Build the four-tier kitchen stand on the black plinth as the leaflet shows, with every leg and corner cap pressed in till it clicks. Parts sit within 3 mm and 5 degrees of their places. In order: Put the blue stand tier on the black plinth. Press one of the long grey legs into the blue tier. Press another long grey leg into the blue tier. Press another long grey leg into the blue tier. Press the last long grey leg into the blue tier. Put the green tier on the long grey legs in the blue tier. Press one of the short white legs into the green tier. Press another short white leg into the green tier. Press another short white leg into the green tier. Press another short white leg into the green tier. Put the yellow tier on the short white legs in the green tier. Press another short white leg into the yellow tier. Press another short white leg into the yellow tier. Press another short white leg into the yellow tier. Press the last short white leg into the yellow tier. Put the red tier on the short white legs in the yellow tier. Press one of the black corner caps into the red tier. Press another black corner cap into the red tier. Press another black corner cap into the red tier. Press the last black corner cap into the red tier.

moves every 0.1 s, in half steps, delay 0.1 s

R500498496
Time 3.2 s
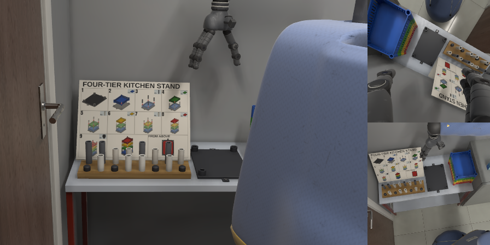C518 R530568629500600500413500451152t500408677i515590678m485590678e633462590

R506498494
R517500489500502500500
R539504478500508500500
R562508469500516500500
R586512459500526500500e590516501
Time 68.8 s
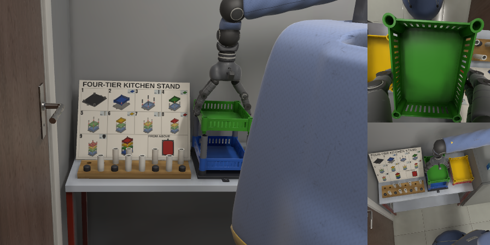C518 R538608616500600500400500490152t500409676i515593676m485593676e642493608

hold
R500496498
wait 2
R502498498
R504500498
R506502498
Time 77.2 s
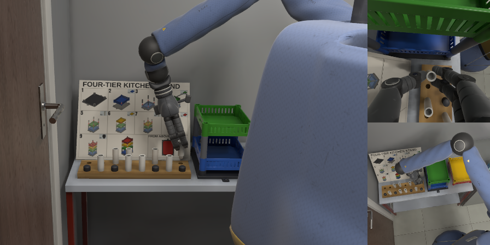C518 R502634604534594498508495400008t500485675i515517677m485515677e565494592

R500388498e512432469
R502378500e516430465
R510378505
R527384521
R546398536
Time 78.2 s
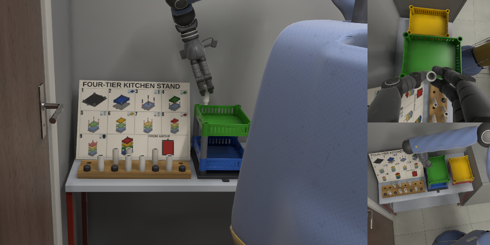C518 R524590622534594497508494400008t500485675i515517677m485515677e588464584

R592492569e555500519
R583498562e547504517
R571502552e537506516
R554510539e525512517
R538516528e517516515
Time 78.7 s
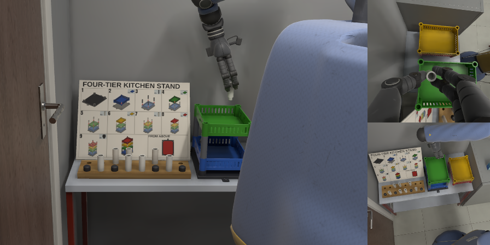C518 R547590639534594497508494400008t500485675i515517677m485515677e604463588

R521518517
R510512505
R502506498
R500500496
hold
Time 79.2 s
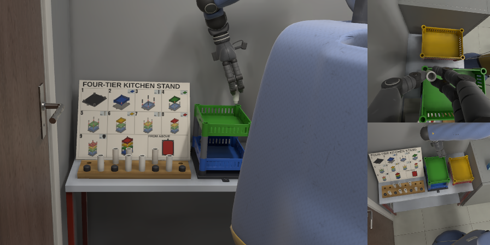C518 R551594642534594497508494400008t500485675i515517677m485515677e607465590

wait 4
R500498498
R504498502
R506500506
R506500506t500526487
R506500506
R506500506
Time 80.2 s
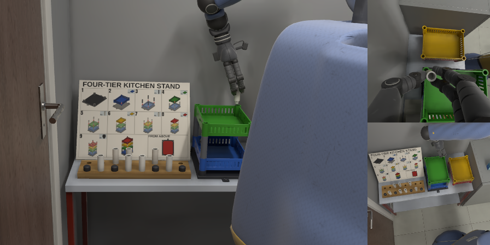C518 R552594643534594497508494400008t500485675i515517677m485515677e608466591

R506502504
R504504502
R502506500
R500508498
R500508496
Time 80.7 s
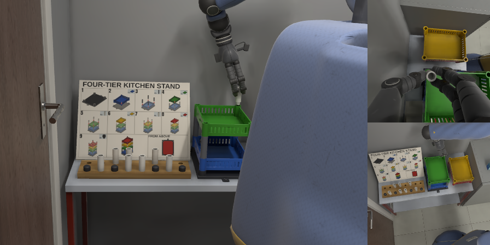C518 R554596645534594497508494400008t500485675i515517677m485515677e609467592

R500508498
R502506500
R502506500
R502508498
R500508498
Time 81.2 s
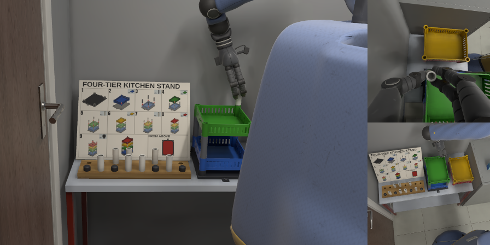C518 R554599645534594497508494400008t500485676i515517677m485515677e609468593

R500510498i500476489m500477490
R500514498
R500516498
Rt500527485i500478490m500478490
hold
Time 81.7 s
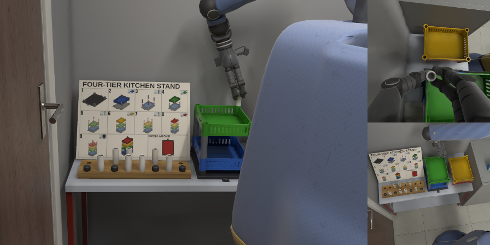C518 R554600645534594497508494400008t500485675i515517677m485515677e609469594

hold
R502504498t500514494i500488496m500488496
R502496498t500500501i500499500m500499500
R502496496t500498500i500501500m500501500
R500496496t500497500i500502500m500503500
Rt500497500i500503500m500504500
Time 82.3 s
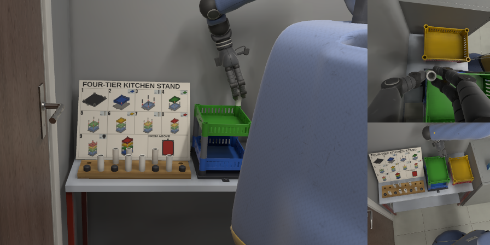C518 R554600646534594497508494400012t500483676i515519678m485516678e609469594

Rt500497500
Ri500502500m500503500
Rt500498500
R500488496t500497500m500502500
R500480496t500497501
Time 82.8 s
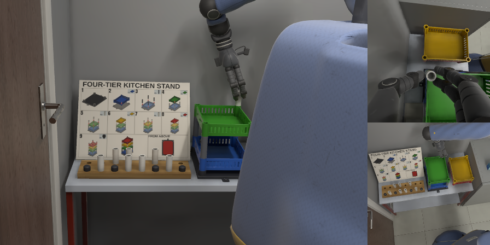C518 R554599646534594497508494400019t500479676i515522678m485521678e609469593

R498466498e493486488
R496458494
R481458479
R462468462500500502500
R439478439500500506500
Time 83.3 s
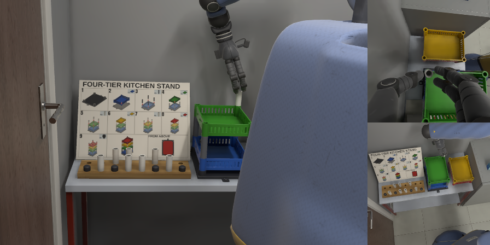C518 R553592644534594498508495400023t500476677i515522678m485522678e608464590

R422488422498500508500e484496495
R413498415499500510500e482502499
R411506413499500512500e484512505
R413520415497500514500e489524515
R415532416497502516500e491532523
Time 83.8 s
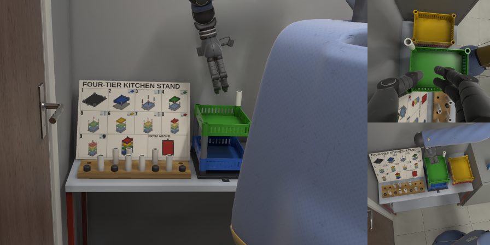C518 R532590625527596498509496400023t500476677i515522678m485522678e604463588

R420548420497502518500e490540531
R424560422497500518500e486550535
R426568428497500516500e482558537
R428576432497500516500e478562535
R434582433497500516500e474566533
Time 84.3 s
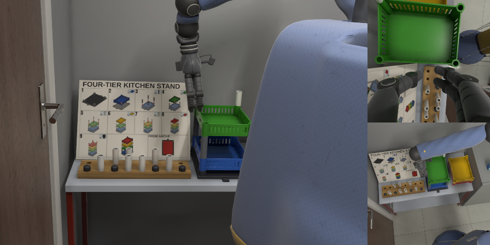C518 R511603604514599496509495401023t500476677i515522678m485522678e599472594

R438582437497500516500e472566532
R447578445499500512500
R460572458499500510500
R472564471498500508500
R483552483
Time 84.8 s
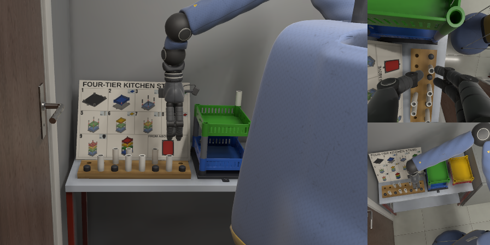C518 R495625590504600495510494401023t500476677i515522678m485522678e590487600

R491536488500500504500
R496520494
R500508498
hold
hold
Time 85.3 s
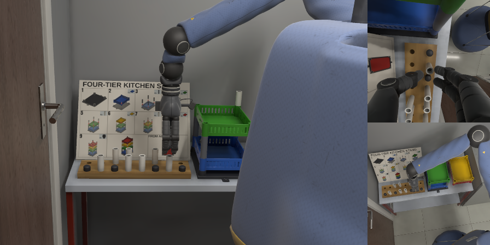C518 R493634588501600494510494401023t500476677i515522678m485522678e588494603

hold
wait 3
R500508496
R500518496
R500528498e492518506
R500530498t500505500i500496500m500497501e490520507
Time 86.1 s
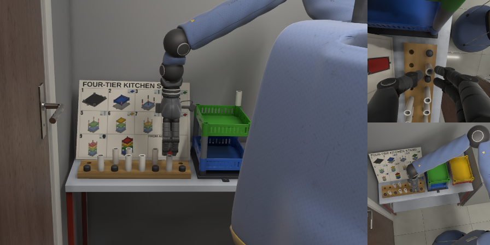C518 R493636588501600494510494401023t500476677i515522678m485522678e587496603

R500528498i500495500m500496501e492522506
R500520498t500505500i500495500m500496500e494520506
R500510498t500505500i500495500m500494500e498512504
R500504498t500505500i500495500m500494500e498508502
Rt500500499i500500499m500498500e498508502
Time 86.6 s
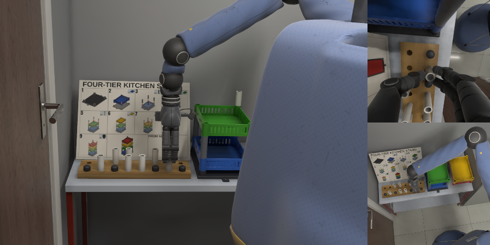C518 R493642588501600494510494401013t500482677i515517678m485518678e585499604

Rt500511495i500492496m500492496
Rt500522489i500483492m500484492
Rt500530484i500477490m500478489
hold
R498492496t500527486
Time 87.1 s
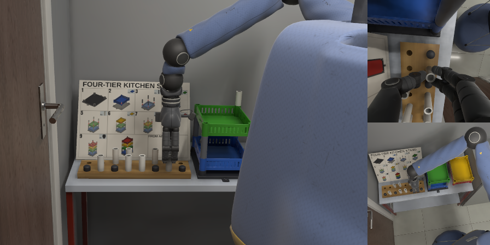C518 R493643588501600494510494401008t500485675i515515677m485515677e585500604

R498484498m500479491
R500472498
R500462498
R500444498e516468491
R504426498e521456487
